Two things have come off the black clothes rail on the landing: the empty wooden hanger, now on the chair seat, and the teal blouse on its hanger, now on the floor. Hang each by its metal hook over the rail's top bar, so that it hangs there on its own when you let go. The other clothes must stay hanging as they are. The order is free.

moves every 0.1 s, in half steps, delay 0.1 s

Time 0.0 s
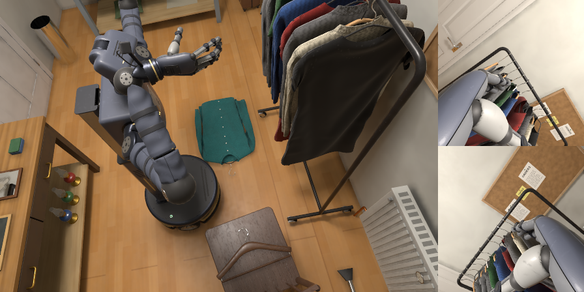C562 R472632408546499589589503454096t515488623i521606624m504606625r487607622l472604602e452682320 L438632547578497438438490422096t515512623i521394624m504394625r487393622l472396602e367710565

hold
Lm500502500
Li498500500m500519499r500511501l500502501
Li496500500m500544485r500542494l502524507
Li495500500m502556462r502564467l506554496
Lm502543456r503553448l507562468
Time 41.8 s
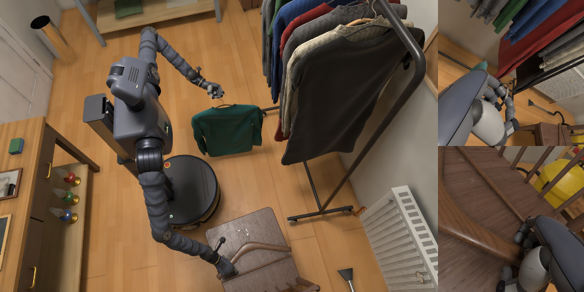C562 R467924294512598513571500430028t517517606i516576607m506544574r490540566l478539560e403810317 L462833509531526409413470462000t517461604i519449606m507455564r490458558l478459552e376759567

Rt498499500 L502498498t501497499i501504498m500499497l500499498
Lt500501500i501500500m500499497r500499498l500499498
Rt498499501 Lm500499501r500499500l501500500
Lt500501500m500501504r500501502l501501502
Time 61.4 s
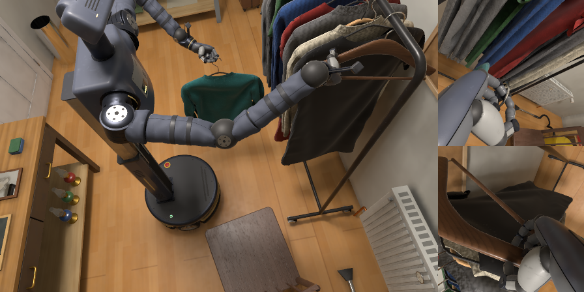C562 R578683425531508595536591481016t516525607i517567608m506545563r490543556l478542551e483692366 L463761509531526409413470462000t517463605i519448607m507455562r490457556l478458550e376686567

R510512499516486493500 Lt502487493i503513491
R510512499514488493500 Lt503480488i504519486m500500501r500500501l500500501
R508512497512490493500 Lt503484490i504514489m500500497r500499498l500499498
R508510497512490495500 Lt502489494i503510493
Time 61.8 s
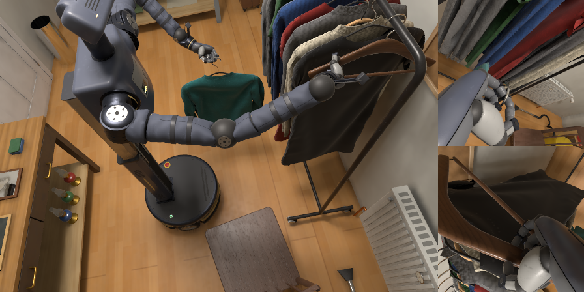C562 R580685425522497598542591494016t517525607i517567608m506545563r490543556l478542551e483693368 L463761509531526409413470462000t517460604i520450606m507456566r490458559l478459554e376686567

R508510499510490495500 Lt501494497i502506496m500500497r500499497
R506508500510492495500 Lt500499499i501502499m500499497l500499498
R506508498508494497500t500516492i503483491m500500499 Lt500503501i500498501r499499498
R502506498504496500500t500511494i503487494m500501498r500501499l500501499 Lm500500501r499500500l500501500
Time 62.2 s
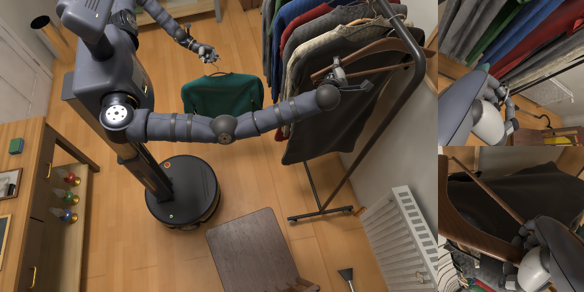C562 R581687425515489598545589504016t517525607i517567608m506545563r490543556l478542551e484690370 L463761509531526409413470462000t517460604i520450606m507455561r490457556l478458551e376686567

Rt500509495i502489495m500501499 Lt500503501i500499500m500501504r500501502l501501502
Rt500508496 Lt501496498i501504497m500501505r500501504l501502503
R500498500t500509496m500500501l501499501 Lt502487493i503512492r500501503l501501503
Rt500508496i502489495r500499501 Lt503480487i504518486r500500501l500500501
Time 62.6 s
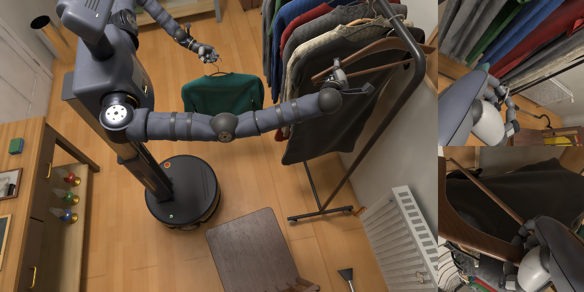C562 R581687425513488598544589505016t516525607i517567608m506546561r490544555l478543550e484689370 L463761509531526409413470462000t517461604i520449606m507456565r490458558l478459553e376686567

Rm500499501 L500498500t503484490i504515489m500499498r500499497l500499498
Lt502489494i503510493m500500497r500499497
Rt500506498i501492497 Lt501494496i502506496
Rt500502499i500498499m500501500 Lt500499499i501502499m500500497r500499498l500499498
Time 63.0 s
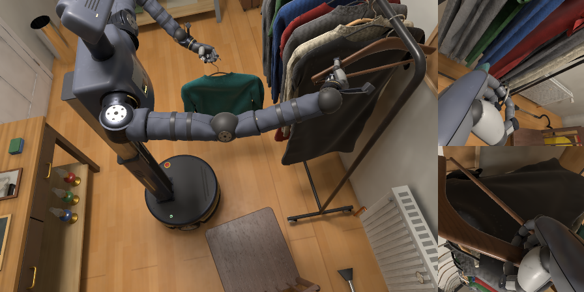C562 R581687425513488598544589505016t516525607i517567608m506545563r490543556l478542551e484689370 L463761509531526409413470462000t517460604i520450606m507456564r490457556l478458551e376686567

Rt500499500i500501500 Lt500504501i500498501r500499498
Rt500498500i500502500 Lm499499500r500499500l501500500
Rt500496501i500503500 Lm499500503r500501503l501501502
Rt499495500i499505500 Lt501496498i501504497m500501505r500502504l501502504
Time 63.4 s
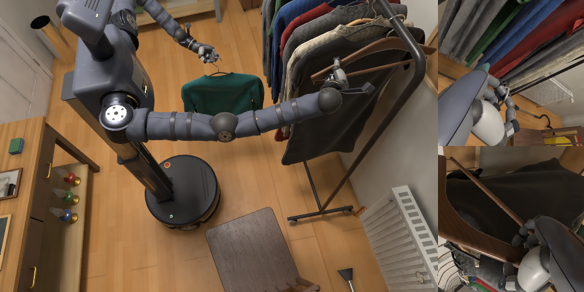C562 R581687425513488598544589505019t516524607i517569608m506546562r490543556l478542551e484689370 L463761509531526409413470462000t517463605i519448607m506455562r490457555l478458550e376686567

Rt499493500i499508499m500499505r500500503l500498504 Lt502487493i503512492m500501504
Rm500498507r500499504l500499503 Lt503480487i504518486m500500501r500500501l500500501
Rm500499506r500498507l501498506 Lt503484490i504515489m500499497r500499498l500499498
Rm500500506l501499504 Lt502489494i503510493m500500497
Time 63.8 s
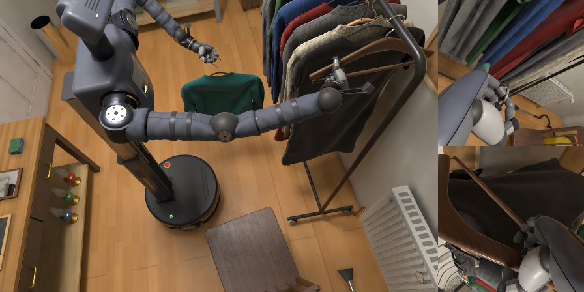C562 R581687425513488598544589505029t515517607i516577607m506544569r490542560l478540554e484689370 L463761509531526409413470462000t517460603i520450605m506456565r490458558l478459553e376686567

R498500494t500496504i499504505m500499505r500500503l500500503 L500498498500498500500t501494497i502506497m500500497r500499497
R494504472t500492511i499511516r500500502l500500502 L503492492496492498500t500499499i501502499m500499497l500499498
R488508449t500487516i500511517m500499502r500500502l500500502 L507486485490486497500t500504501i500498501m500499497r499499498
R475514436498500496500i500507511m500500501 L509482481488482497500m500500501r499500500l501500500
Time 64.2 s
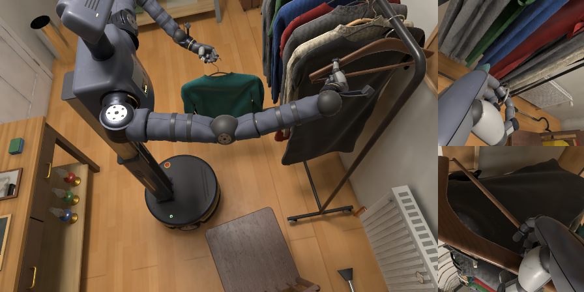C562 R580688420514488598544589505042t516509618i515588622m506543574r490541564l478539558e483692366 L464759508537522410415469458000t517461604i520449606m506455561r490457555l478458550e376687567

R461522437495498492500t502494507i500503504 L510478477488480497500m500501504r500501502l501501502
R448528444495498490500t500498502i500502501r500499501 L512478475486478497500t501496499i501504498m500501506r500501504l501502503
R438530452493498490500t501499501 L512480477484476495500t502487493i503512492r500501503l500501503
R435534461491496491500 L512480479484474495500t503480487i504518485m500500501r500500501l500500501
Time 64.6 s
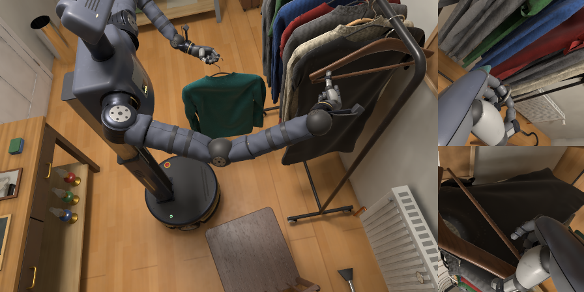C562 R571693408513491599549587502050t516503625i515592626m506543574r490541566l478539559e479704357 L467755503549513414420467449000t518462604i520449607m506456565r490458558l479459553e377689567

R433532463491496489500t499499500e451558439 L512480477484476497500t502485490i503515488m500499498r500499497l500499498
R433532461491496487500 L512478477484476497500t502489493i503511492r500499497
R435534459491496489500 L512478475484476495500t501494497i502507496m500500497
R435534459491496489500 L514478473486476495500t500499499i501502498m500499497r500499498l500499498
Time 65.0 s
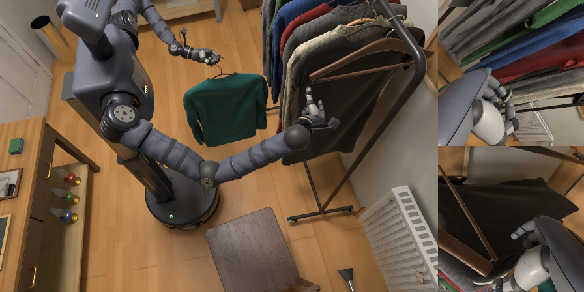C562 R555702399510498599557582496051t515502625i515592626m506543574r490540566l478539559e465721341 L471749498566500425431461439000t518460604i520450606m506455563r490457556l478459551e379697566

R435534461491496489500 L518476473486474497500t500503501i501498501r500499498
R435534465491496487500 L522472472488474499500t500503501m500501501r499500500l501500500
R438538471489496485500 L528470472490474499500m500502504r500501503l501501502
R441542482487494483500 L534466469490472499500t501496498i501504497m500502505r500502504l501502504
